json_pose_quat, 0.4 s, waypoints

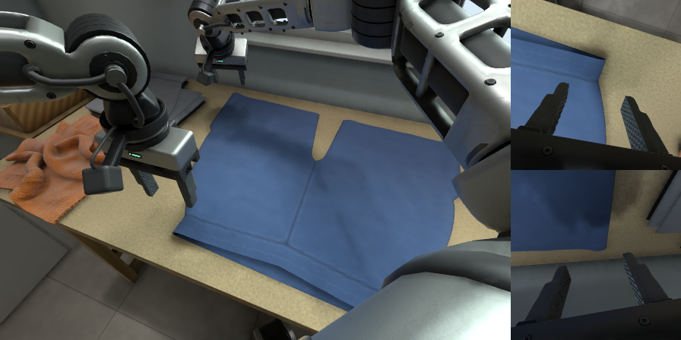R 668 -242 106, 44 -29 -85, 54 84 0, 61. L 368 -16 102, 0 0 -100, 70 71 0, 61. Base. Head -27 48. Camera 110 -36 402, 60 -30 -74, -45 -89 0
{"right": {"position": [0.668, -0.242, 0.106], "rotation": [0.263, 0.273, 0.922, -0.077], "gripper": 0.061}, "left": {"position": [0.368, -0.016, 0.102], "rotation": [0.000, 0.380, 0.925, -0.001], "gripper": 0.061}, "base": [0.000, 0.000, 0.000], "head": [-0.470, 0.839]}

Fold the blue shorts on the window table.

{"right": {"position": [0.695, -0.250, 0.072], "rotation": [0.291, 0.279, 0.911, -0.088], "gripper": 0.057}, "left": {"position": [0.365, -0.018, 0.068], "rotation": [0.002, 0.380, 0.925, 0.000], "gripper": 0.057}}
